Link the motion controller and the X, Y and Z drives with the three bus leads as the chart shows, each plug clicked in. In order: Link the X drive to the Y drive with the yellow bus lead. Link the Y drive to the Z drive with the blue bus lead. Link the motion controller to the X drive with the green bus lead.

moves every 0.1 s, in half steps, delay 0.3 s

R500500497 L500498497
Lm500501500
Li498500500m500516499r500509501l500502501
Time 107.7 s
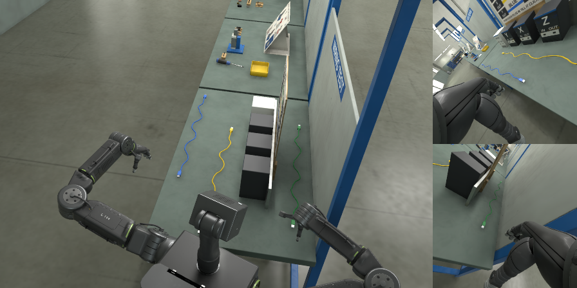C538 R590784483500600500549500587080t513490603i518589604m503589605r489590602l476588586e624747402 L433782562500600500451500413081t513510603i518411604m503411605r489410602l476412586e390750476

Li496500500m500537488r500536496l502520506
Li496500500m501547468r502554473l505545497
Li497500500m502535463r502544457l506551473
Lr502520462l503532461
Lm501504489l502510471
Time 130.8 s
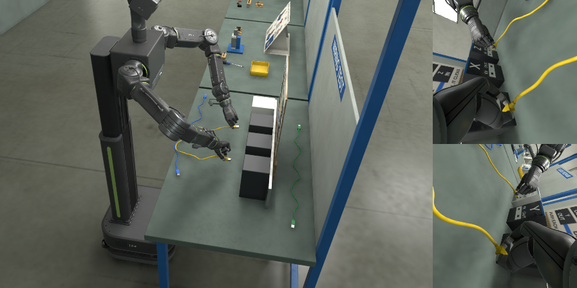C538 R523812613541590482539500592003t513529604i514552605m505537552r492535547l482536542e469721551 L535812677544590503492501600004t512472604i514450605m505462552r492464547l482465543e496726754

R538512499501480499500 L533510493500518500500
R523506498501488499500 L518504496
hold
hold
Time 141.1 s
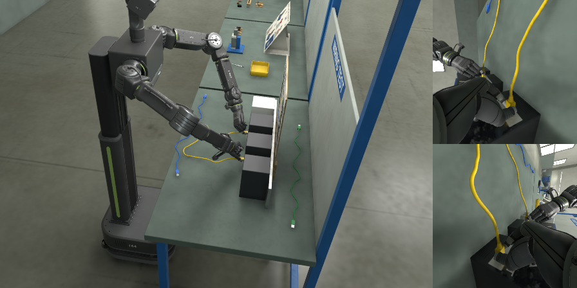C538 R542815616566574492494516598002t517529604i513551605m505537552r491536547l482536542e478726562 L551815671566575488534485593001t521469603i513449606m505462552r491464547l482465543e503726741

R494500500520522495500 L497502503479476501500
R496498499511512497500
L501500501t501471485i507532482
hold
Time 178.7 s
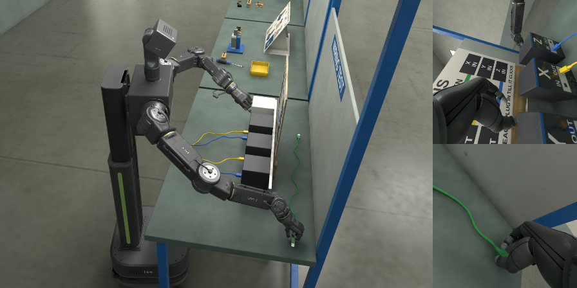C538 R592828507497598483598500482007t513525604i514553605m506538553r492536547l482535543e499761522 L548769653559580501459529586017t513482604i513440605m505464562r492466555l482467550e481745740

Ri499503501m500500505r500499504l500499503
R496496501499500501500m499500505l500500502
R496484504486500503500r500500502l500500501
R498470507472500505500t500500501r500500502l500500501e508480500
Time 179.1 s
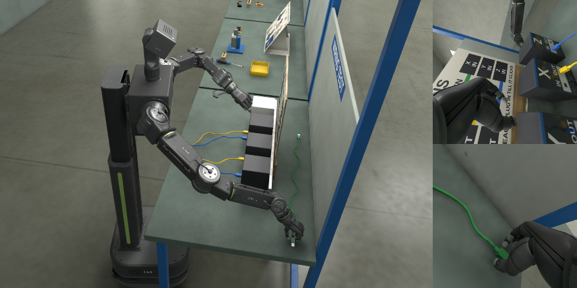C538 R592828507497598483598500482015t513520604i514558605m506537557r492534550l482533545e499761522 L548769653559580501459529586017t513482604i513440605m505464562r492466555l482467550e481745740

R500458508459500506500m500500501l500500501
R500456508457502508500r500500502l500500501
R500468506469502505500l500500501
R499482504l500500501
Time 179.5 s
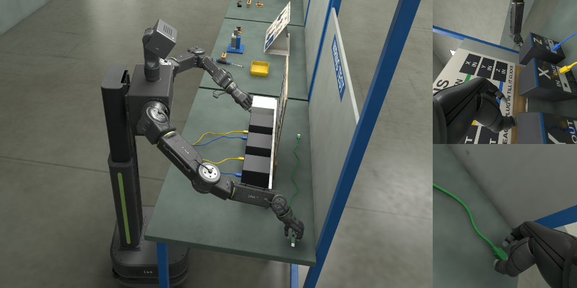C538 R592826507495597476598500482017t513519604i513560606m505537561r492534553l482533547e499759521 L548769653559580501459529587017t513482604i513440605m505464562r492466555l482467550e481745740

Rl501500502
hold
hold
R497518497500496500500
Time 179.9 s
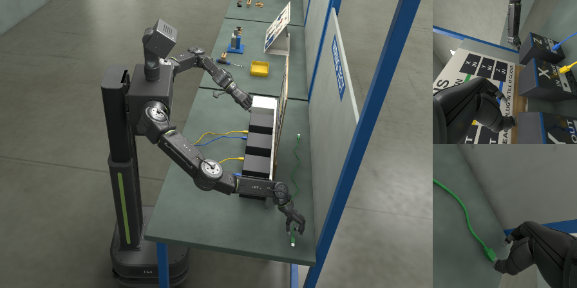C538 R592821508492590457598500482017t513519605i513560606m505537562r492534555l482533548e501757522 L549769653559580501459529586017t513482604i513440605m505464562r492466555l482467550e481745740

R497536497500492500500
R497544497500490500500
R499536499500492500500
R496522499
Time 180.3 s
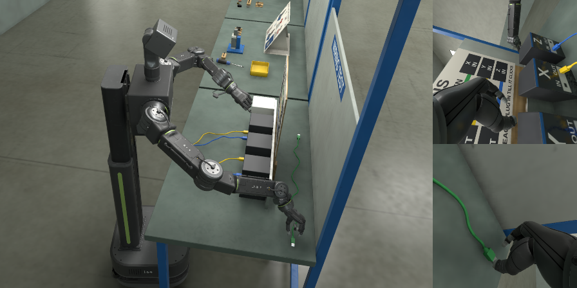C538 R592821508492590457598500482017t513519605i513560606m505537562r492534555l482533550e501757522 L548769653559580501459529586017t513482604i513440605m505464562r492466555l482467550e481745740

hold
hold
hold
Rt500504500i499496500
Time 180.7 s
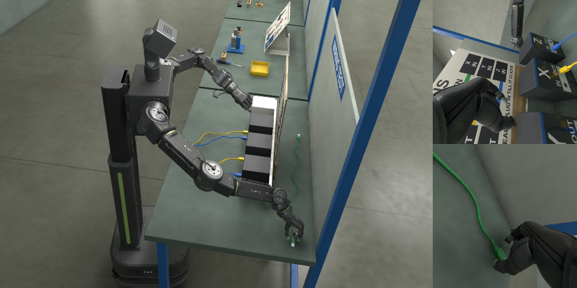C538 R592828507494590457599501487017t513519605i513560606m505537562r492534555l482533550e502760524 L549769653559580501459529586017t513482604i513440605m505464562r492466555l482467550e481745740

Rt500506500i499494500
R499498501t500506500i500493500
Rt500505500i501493500
Rt500505500i501493500
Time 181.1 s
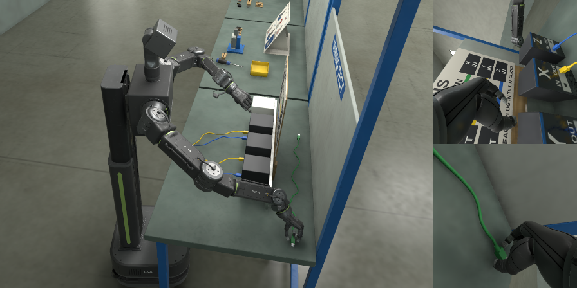C538 R592828507494590457599500487014t513521605i513558606m505537562r492534555l482533550e502760524 L548769653559580501459529586017t513482604i513440605m505464562r492466555l482467550e481745740

Rt500505500i501493500
R497498500t500504498i500494498
Rt501511496i502488495m500500499r500500498l500500499
Rt502518493i503483492m500500497l500500498
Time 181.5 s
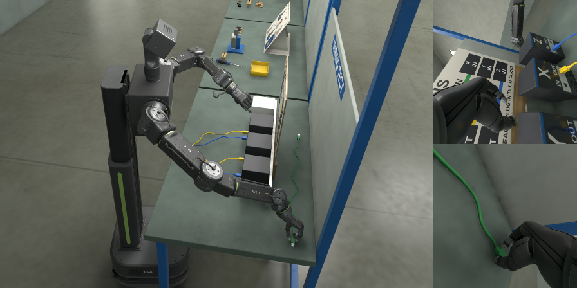C538 R592828507494590457599500487006t513526605i513552606m505537562r492534555l482533550e502760524 L548769653559580501459529586017t513482604i513440605m505464562r492466555l482467550e481745740

Rt502520493i503483493r500500497
Ri503483493m500500497l501500498
Rm500500497r500500498l501500498
Rr500500498
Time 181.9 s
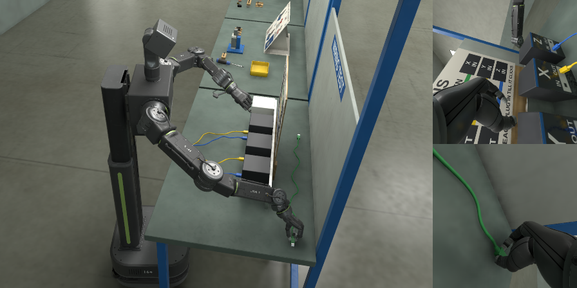C538 R592828507494590457599500487004t513527604i514550605m505537560r492534554l482533549e502760524 L549769653559580501459529586017t513482604i513440605m505464562r492466555l482467550e481745740

Rm500500497r500500498l500500498
hold
Rt504518493m500500498r500500498l500500498
Rm500500498r500500498
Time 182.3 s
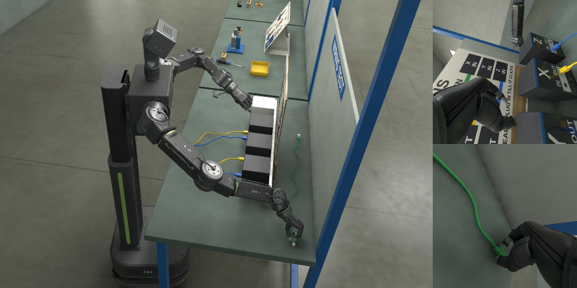C538 R592828507494590457599500487003t512527604i516550606m505537557r492534551l483533547e502760524 L548769653559580501459529586017t513482604i513440605m505464562r492466555l482467550e481745740

hold
R497494500
R492476491499498499500t504518494m500501499r500501499l500501499
R486450483497496497500
R472418474497496497500
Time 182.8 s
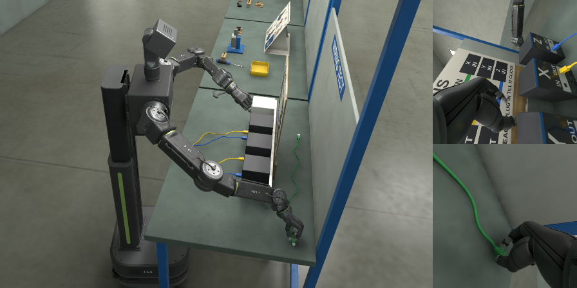C538 R592828507494590457599500487003t512527604i516550606m505537554r492533549l482533544e502760524 L548769653559580501459529586017t513482604i513440605m505464562r492466555l482467550e481745740

R457398475496496496500
R438390485494492494500t505518493i500482492r499501499l500501499e428442417
R421394499492488491500
R406402513492486491500
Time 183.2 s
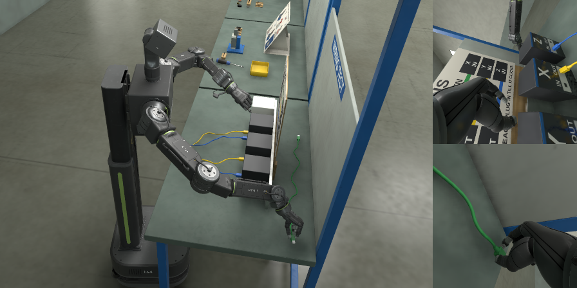C538 R590819504496589455599499489004t513527604i516550606m505538553r492534548l482534543e498757518 L549769653559580501459529586017t513482604i513440605m505464562r492466555l482467550e481745740

R398410524490486493500t502518493i503483493r500501500
R395414529490486493500
R395416532490486493500t499518494
R395416532492486491500
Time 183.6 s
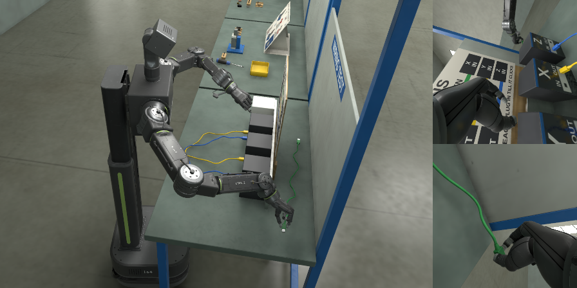C538 R577801504504587451600493496004t517527604i513550605m505538553r491535547l482535543e484747504 L548769653559580501459529586017t513482604i513440605m505464562r492466555l482467550e481745740

R396418531492486491500
R402424531492488494500
R410430528492488494500
R423440524493490496500
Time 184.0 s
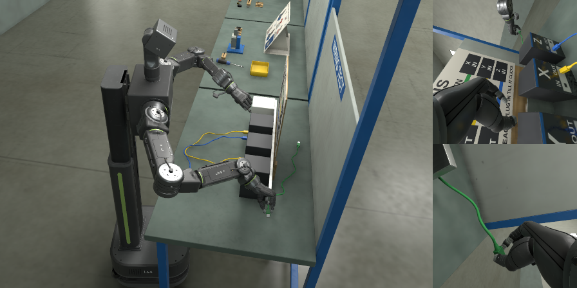C538 R559786509514583446599487505004t516527604i514550605m505538553r492536547l482535543e467739495 L548769653559580501459529587017t513482604i513440605m505464562r492466555l482467550e481745740

R436450520494492497500
R459468512497496497500
R479484507499498499500t499518493i502482493
hold
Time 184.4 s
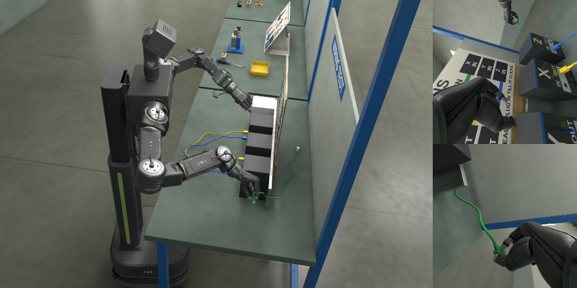C538 R544775513521580443598483513004t516527605i514550605m505538553r492536547l482535543e452732492 L548769653559580501459529586017t513482604i513440605m505464562r492466555l482467550e481745740

hold
hold
hold
hold
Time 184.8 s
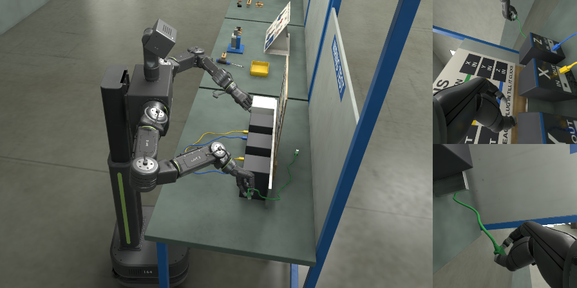C538 R541772515523579443597482515004t515528604i514551606m505538553r492536547l482535543e448730492 L548769653559580501459529586017t513482604i513440605m505464562r492466555l482467550e481745740

hold
hold
B499500495
B497501486
B496503477
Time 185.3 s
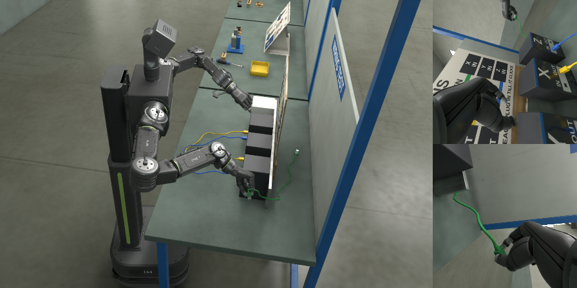C538 R541772515523579443597483515004t514528604i514551606m505538553r492536547l482535543e448730492 L548769653559580501459529586017t513482604i513440605m505464562r492466555l482467550e481745740

R494498500 B494504468
B492504458
B490505450
Rt500516494i502480491 B489507443
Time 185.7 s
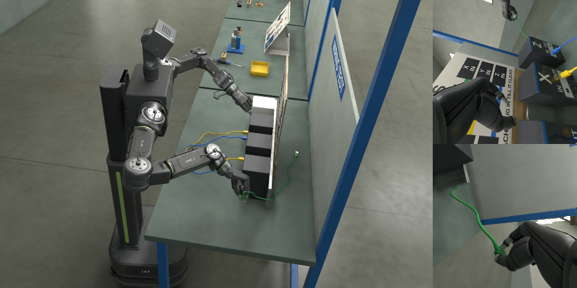C538 R534772510520579442598483510004t514528604i514551606m505538553r492536547l482535543e442730491 L549769647559580498463529588017t513482604i513440605m505464562r492466555l482467550e484745738

B488507436
B488508430
Rt503516494 B487508426
Rt508516494 B486509423
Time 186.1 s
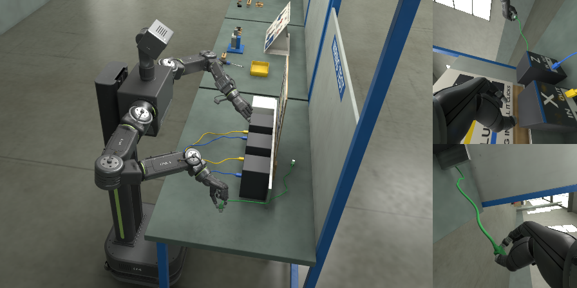C538 R511772496510579440598483494003t513528604i519550606m505538553r492536547l482535543e418730493 L547769630558580489478529593017t513482604i513440605m505464562r492466555l482467550e497745731

Rt510516494i495482491 B485509421
B485509420
Rt510517494i497481492 B485509420
Ri503485494 B486509421
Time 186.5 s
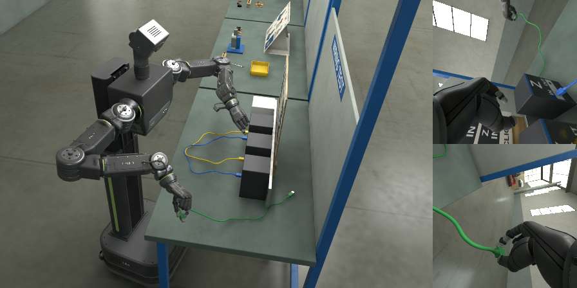C538 R475772484496579439594483472001t509529604i522548605m505538553r492536547l482535543e385730502 L540769606554580476500529596017t513482604i513440605m505464562r492466555l482467550e514745716

Rt501520493 B486509424
Rt498519494i503484494 B487508428
B488507432
Rt497517494i502482493 B489507438
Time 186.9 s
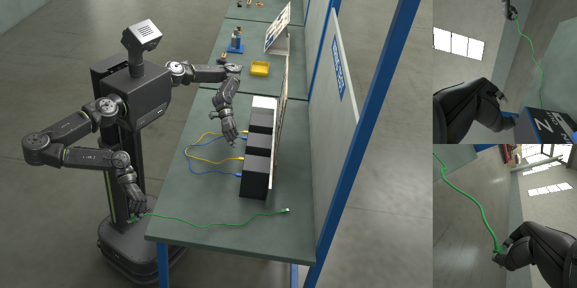C538 R434772481482579441585483450004t520527604i514549605m505538553r492536547l482535543e351730519 L527769584547580464523529593017t513482604i513440605m505464562r492466555l482467550e528745696

B489506446
Ri501480492 B491505454
B493504462
B495503470
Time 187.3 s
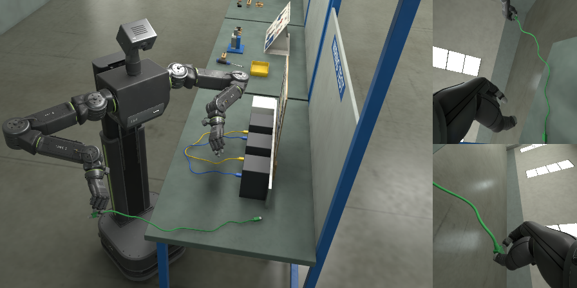C538 R401772486471579446573483434004t517528605i515551606m505538553r492536547l482535543e326730541 L512769568539580455541529587017t513482604i513440605m505464562r492466555l482467550e536745677

B496502480
B498501490
hold
hold
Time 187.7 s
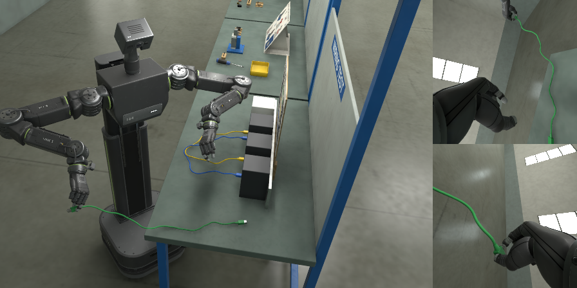C538 R384772491465579450566483427004t515528605i516551606m505538553r492536547l482535543e314730555 L503769561534580451550529582017t513482604i513440605m505464562r492466555l482467550e539745666

hold
hold
hold
hold
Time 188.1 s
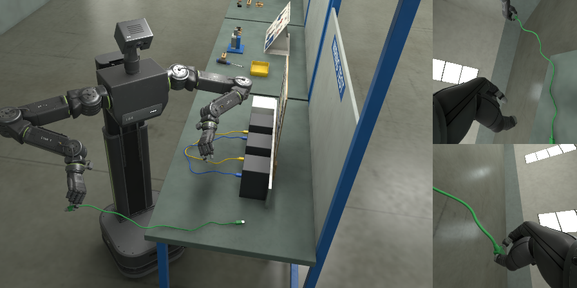C538 R382772491464579450565483426004t515528605i516551606m505538553r492536547l482535543e312730557 L503769560533580451550529581017t513482604i513440605m505464562r492466555l482467550e539745664

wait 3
L513508476506486500500
L529518450513472502500
L539526429517462503500
L544532422518458505500
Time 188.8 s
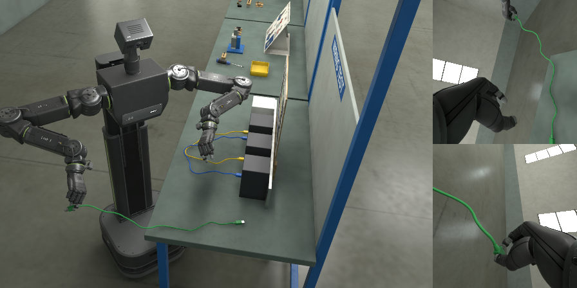C538 R382772491464579450565483426004t515528605i516551606m505538553r492536547l482535543e312730557 L503769560533581451550529582017t513482604i513440605m505464562r492466555l482467550e539745664

L547538424520458503500
L548546429520458503500
L551560432518460502500
L555576433516462502500e467522417
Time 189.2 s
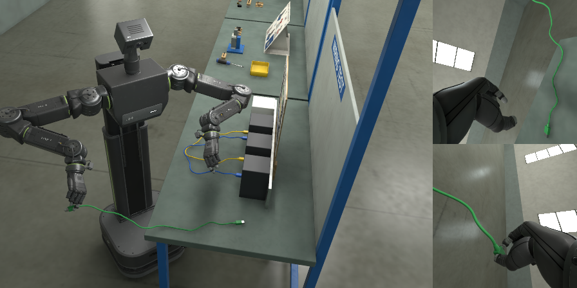C538 R382772491464579450565483426004t515528605i516551606m505538553r492536547l482535543e313730557 L510774548540586468530521593017t513482604i513440605m505464562r492466555l482467550e538748650

L559594440514464500500
L560606450511468500500
L556612460511470500500
L551614470511474500500
